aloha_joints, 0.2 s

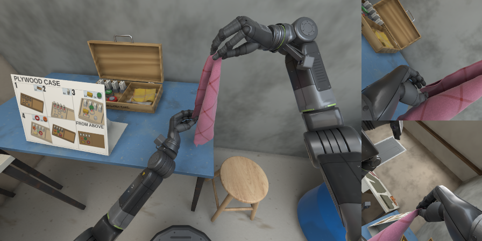R joints 73 29 -27 73 135 -83 -67, 504 -99 402, 1 83 -55, -31 53 79, 0, tips 12 43 124, 21 49 125, 4 52 126, -13 47 122, -27 49 109. L joints 17 8 -39 106 -41 -23 145, 520 -53 158, 49 -86 13, -87 -49 0, 15, tips 15 -32 125, 21 -62 125, 4 -62 125, -13 -63 122, -28 -65 109. Torso joints 250. Base. Head 0 42. Camera 115 -1 560, 69 0 -73, 0 -100 0
[0.288, 0.133, -0.673, 1.853, -0.709, -0.409, 2.527, 0.16, 0.015, -0.032, 0.125, 0.021, -0.062, 0.125, 0.004, -0.062, 0.125, -0.013, -0.063, 0.122, -0.028, -0.065, 0.109, 1.268, 0.506, -0.473, 1.279, 2.352, -1.448, -1.167, 0.00, 0.012, 0.043, 0.124, 0.021, 0.049, 0.125, 0.004, 0.052, 0.126, -0.013, 0.047, 0.122, -0.027, 0.049, 0.109, 0.250, 0.000, 0.000, 0.000, -0.001, 0.732]

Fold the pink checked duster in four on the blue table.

[0.288, 0.133, -0.673, 1.853, -0.710, -0.409, 2.527, 0.06, 0.015, -0.037, 0.125, 0.021, -0.057, 0.125, 0.004, -0.058, 0.125, -0.013, -0.058, 0.122, -0.028, -0.060, 0.109, 1.267, 0.506, -0.473, 1.279, 2.353, -1.448, -1.167, 0.00, 0.017, 0.063, 0.116, 0.020, 0.038, 0.120, 0.004, 0.044, 0.123, -0.013, 0.048, 0.122, -0.027, 0.049, 0.109, 0.250, 0.000, 0.000, 0.000, 0.000, 0.732]
